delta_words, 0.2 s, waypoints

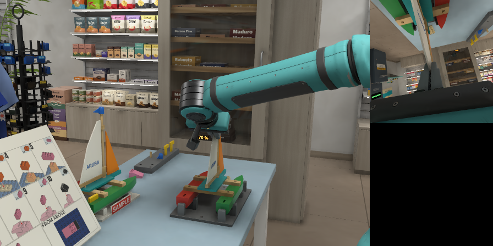R 92 288 1157, 27 57 78, -94 0 33, 2. Base. Camera 1258, 0 21 98, 100 -1 0

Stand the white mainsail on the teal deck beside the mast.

R right 0 tipaway 0 open 15 B500500500
